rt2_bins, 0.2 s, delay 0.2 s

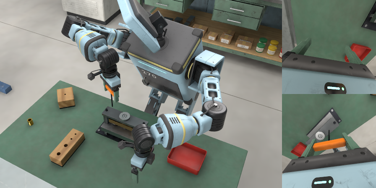R 421 -62 275, 0 -1 -100, -36 -93 1, 83. L 619 257 181, 0 -1 -100, -99 -14 0, 110. Base. Camera 1154 623 1212, -60 -42 -69, -57 82 0

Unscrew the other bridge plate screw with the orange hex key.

0 129 117 126 128 127 71 85 128 128 128 128 128 128 0 128 128 128
